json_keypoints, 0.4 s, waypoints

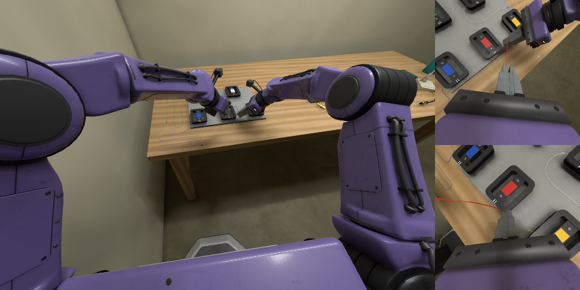R 676 -193 54, 31 54 -78, 86 -50 -1, 0. L 594 -102 148, 39 -50 -77, -73 -68 7, 3. Camera 125 -8 538, 61 -8 -79, -12 -99 0
{"right": {"points": [639.3, -257.8, 147.8, 667.4, -187.6, 54.1, 684.7, -197.7, 53.9]}, "left": {"points": [546.5, -42.0, 240.3, 585.4, -109.9, 148.6, 602.1, -94.3, 147.0]}}

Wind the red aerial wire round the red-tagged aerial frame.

{"right": {"points": [653.5, -259.1, 166.4, 681.2, -189.5, 72.1, 698.5, -199.6, 71.8]}, "left": {"points": [553.7, -42.4, 255.4, 596.6, -108.4, 164.3, 611.2, -94.6, 163.4]}}
